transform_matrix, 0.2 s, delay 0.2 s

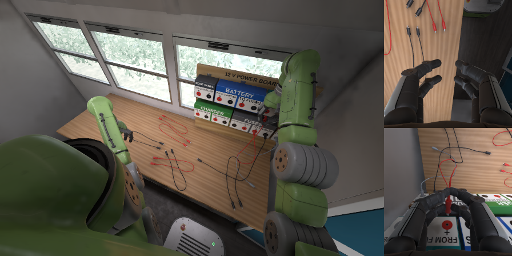R 622 -109 378, 0 0 -100, -3 100 0, 0, tips 18 0 146, 18 8 147, -18 11 145, -18 -11 145. L 325 526 222, 0 0 -100, -100 -2 0, 26, tips 18 21 147, 18 -21 147, -18 -21 147, -18 21 147. Base. Camera 105 33 818, 59 26 -76, 40 -92 0
right matrix: -1.000 -0.028 0.004 0.622 -0.028 1.000 -0.003 -0.109 -0.003 -0.003 -1.000 0.378; gripper: 0.000; thumb: 0.018 0.000 0.146; index: 0.018 0.008 0.147; middle: -0.018 0.011 0.145; ring: -0.018 -0.011 0.145
left matrix: 0.022 -1.000 0.000 0.325 -1.000 -0.022 0.001 0.526 -0.001 0.000 -1.000 0.222; gripper: 0.026; thumb: 0.018 0.021 0.147; index: 0.018 -0.021 0.147; middle: -0.018 -0.021 0.147; ring: -0.018 0.021 0.147
base: 0.000 0.000 0.000

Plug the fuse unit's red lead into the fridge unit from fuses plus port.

right matrix: -0.997 -0.063 -0.051 0.642 -0.063 0.998 -0.004 -0.112 0.051 -0.001 -0.999 0.375; thumb: 0.018 0.038 0.111; index: 0.018 -0.046 0.093; middle: -0.018 -0.038 0.102; ring: -0.018 0.038 0.102
